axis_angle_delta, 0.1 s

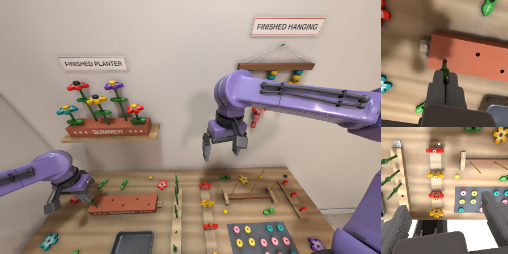R 384 -179 324, 0 0 -100, 0 -100 0, 94. L 450 321 120, 0 0 -100, -19 -98 0, 6. Base. Camera 135 -19 642, 78 -18 -60, -22 -97 0

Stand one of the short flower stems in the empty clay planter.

right position: 0.0 0.0 0.0
left position: -0.1 0.0 -0.7; gripper: 0.0
base: 0.0 0.0 0.0
